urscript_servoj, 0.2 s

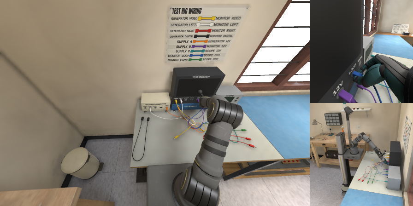R joints 29 41 7 91 74 -21 -6, 613 -287 134, 69 2 -72, 3 -100 0, 4, tips 15 28 104, 14 52 106, 5 38 52. Torso joints 563. Base. Head -3 45. Camera 21 154 718, 71 -4 -71, -5 -100 0
servoj([0.5140, 0.7094, 0.1172, 1.5903, 1.2959, -0.3610, -0.1116])
rq_move(241)
set_thumb([0.015, 0.028, 0.104])
set_index([0.014, 0.052, 0.106])
set_middle([0.005, 0.038, 0.052])
set_torso([0.563])
set_base([0.000, 0.000, 0.0000])
set_head([-0.0528, 0.7845])

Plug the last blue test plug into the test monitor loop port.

servoj([0.5338, 0.6047, 0.1129, 1.6891, 1.2967, -0.3401, -0.1136])
rq_move(202)
set_thumb([0.014, 0.018, 0.104])
set_index([0.013, 0.062, 0.105])
set_middle([0.005, 0.038, 0.054])
set_base([0.000, 0.000, -0.0001])
set_head([-0.0550, 0.7839])
